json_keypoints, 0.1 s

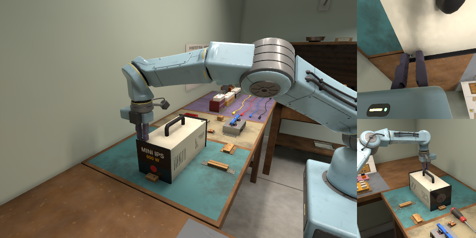R 656 270 933, 0 0 -100, -100 0 0, 15. Camera 276 684 1209, 48 -79 -37, -86 -52 -1
{"arm": {"points": [655.8, 269.5, 1053.0, 673.7, 269.8, 933.1, 638.9, 269.8, 933.0]}}

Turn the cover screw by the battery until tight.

{"arm": {"points": [659.1, 262.3, 1053.0, 675.5, 262.5, 933.0, 642.9, 262.6, 933.0]}}
